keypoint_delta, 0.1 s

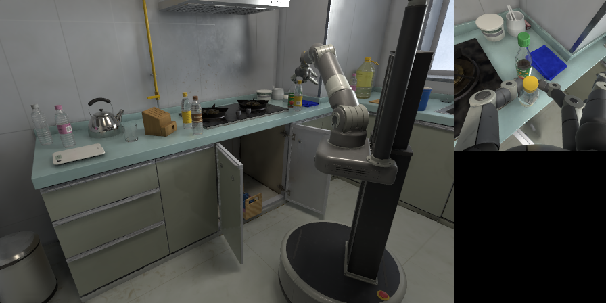R 538 262 1923, 7 64 77, 100 -3 -6, 25, tips 0 -25 176, 30 123 158, 0 23 178, -30 121 161. Base. Camera 1290, -1 39 92, 100 3 0

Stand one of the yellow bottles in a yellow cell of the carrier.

R500500500516499499484500501t500524490i500491507m500462481r500493506 B500500500
